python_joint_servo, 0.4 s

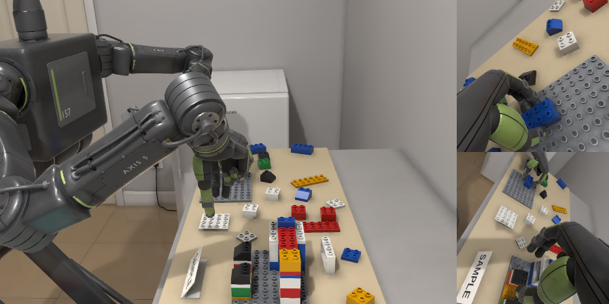R joints 59 42 -28 83 93 -104 -56, 503 -254 974, 0 1 -100, 2 100 1, 51, tips 15 14 124, 24 80 125, 6 80 125, -10 41 66, -21 39 60. L joints 78 47 -99 127 33 -83 98, 444 157 837, 2 -1 -100, -99 -17 -2, 25, tips 14 -25 124, 24 -65 125, 6 -65 124, -10 -43 56, -22 -42 51. Torso joints 379. Base. Camera 680 -878 1312, -22 91 -36, 98 22 -5
right.servo_j([1.023, 0.731, -0.495, 1.448, 1.622, -1.813, -0.974])
right.gripper.move(0.051)
right.move_thumb(0.015, 0.014, 0.124)
right.move_index(0.024, 0.080, 0.125)
right.move_middle(0.006, 0.080, 0.125)
right.move_ring(-0.010, 0.041, 0.066)
right.move_little(-0.021, 0.039, 0.060)
left.servo_j([1.360, 0.826, -1.735, 2.220, 0.576, -1.450, 1.705])
left.gripper.move(0.025)
left.move_thumb(0.014, -0.025, 0.124)
left.move_index(0.024, -0.065, 0.125)
left.move_middle(0.006, -0.065, 0.124)
left.move_ring(-0.010, -0.043, 0.056)
left.move_little(-0.022, -0.042, 0.051)
torso.move(0.379)
base.move(0.000, 0.000, 0.000)

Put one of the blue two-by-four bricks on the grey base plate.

right.servo_j([1.029, 0.726, -0.499, 1.436, 1.618, -1.815, -0.978])
right.move_thumb(0.015, 0.013, 0.124)
right.move_ring(-0.010, 0.041, 0.067)
right.move_little(-0.021, 0.039, 0.059)
left.servo_j([1.329, 0.817, -1.754, 2.190, 0.546, -1.425, 1.709])
left.gripper.move(0.011)
left.move_thumb(0.018, -0.058, 0.112)
left.move_index(0.022, -0.049, 0.119)
left.move_middle(0.006, -0.051, 0.119)
